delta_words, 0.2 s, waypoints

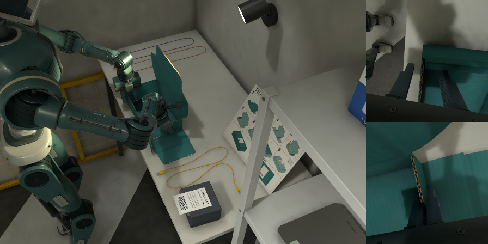R -50 1235 1095, 31 94 15, 43 0 -90, 2. L -232 1207 1258, 2 100 1, 94 -2 33, 42. Base. Camera 2072, 0 73 68, 100 0 0

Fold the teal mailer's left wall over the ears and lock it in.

R left 1 down 13 near 1 tipleft 1 open 1 L left 11 down 1 away 10 cw 16 tipleft 1 open 26 B500500500
